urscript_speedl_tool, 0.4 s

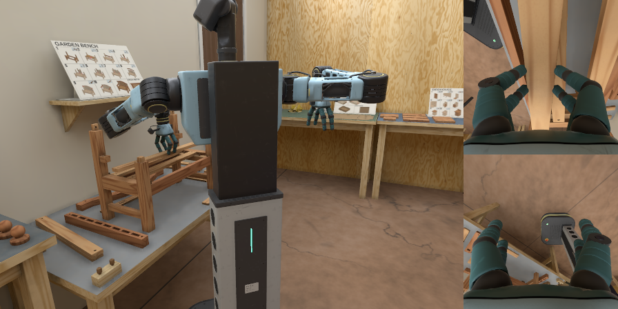R 388 237 1298, 0 100 0, 28 0 -96, 112, tips 19 -66 131, 19 66 131, -19 66 131, -19 -66 131. L -323 361 1381, 7 100 -2, -80 7 60, 38, tips 19 27 130, 19 -28 131, -19 -28 131, -19 27 131. Base. Camera 648, -1 27 96, 100 3 0

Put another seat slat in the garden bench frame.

speedl(in_tool([0.001, 0.000, 0.001, 0.00, 0.00, 0.00]), a=5) # right
rq_move(0) # right
set_thumb([0.000, 0.000, 0.000]) # right
set_index([0.000, 0.000, 0.000]) # right
set_middle([0.000, 0.000, 0.000]) # right
set_ring([0.000, 0.000, 0.000]) # right
speedl(in_tool([-0.086, -0.036, 0.089, -0.07, 0.03, -0.19]), a=5) # left
rq_move(202) # left
set_thumb([0.000, 0.000, 0.000]) # left
set_index([0.000, 0.000, 0.000]) # left
set_middle([0.000, 0.000, 0.000]) # left
set_ring([0.000, 0.000, 0.000]) # left
set_base([0.000, 0.000, 0.000])
